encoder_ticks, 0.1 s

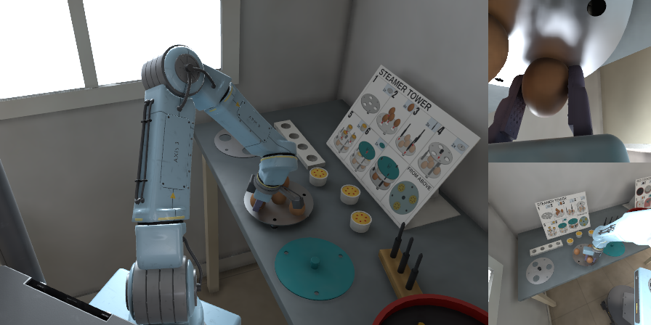R joints -30 42 -53 125 -95 -63 23, 474 -18 38, 7 27 -96, -97 -21 -13, 40. Torso joints 515. Base. Camera -368 -338 862, 73 31 -60, 41 -91 2
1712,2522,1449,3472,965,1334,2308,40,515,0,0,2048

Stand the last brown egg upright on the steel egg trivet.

1712,2522,1449,3472,965,1334,2308,52,515,0,0,2048
